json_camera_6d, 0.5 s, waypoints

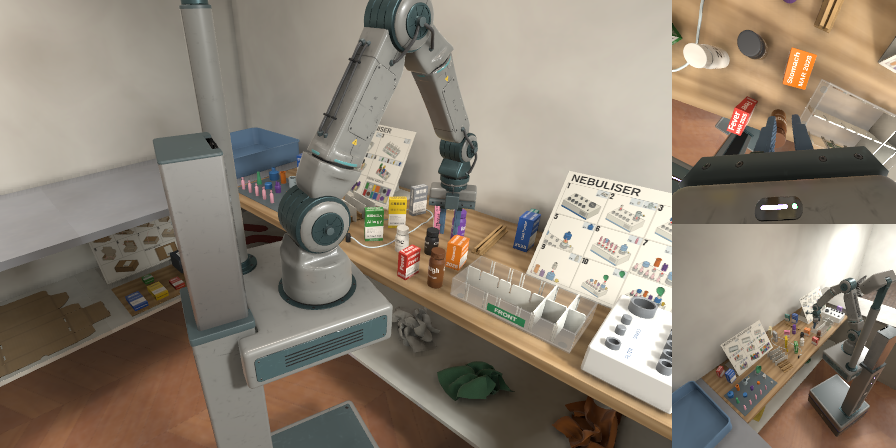R 296 13 1046, 3 89 46, 96 11 -27, 22. Base. Camera 1450, -2 -89 -46
{"arm": {"position": [0.296, 0.013, 1.046], "rotation": [0.290, -0.449, 0.845, 0.957, 0.109, -0.271], "gripper": 0.022}, "base": [0.000, 0.000, 0.000]}

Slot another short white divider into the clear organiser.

{"arm": {"position": [0.169, -0.058, 1.178], "rotation": [-0.059, -0.465, 0.883, 0.998, -0.052, 0.040], "gripper": 0.022}, "base": [0.000, 0.000, 0.000]}
